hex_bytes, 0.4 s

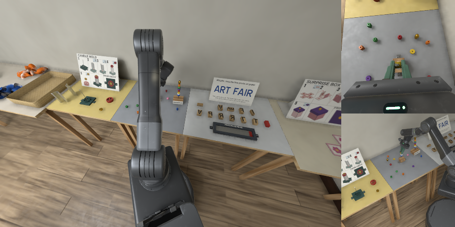R -131 607 760, -49 86 11, 21 0 98, 17. Base. Camera 733, 0 77 63, 100 0 0

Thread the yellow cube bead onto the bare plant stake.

7E18078438057F4801996800800800
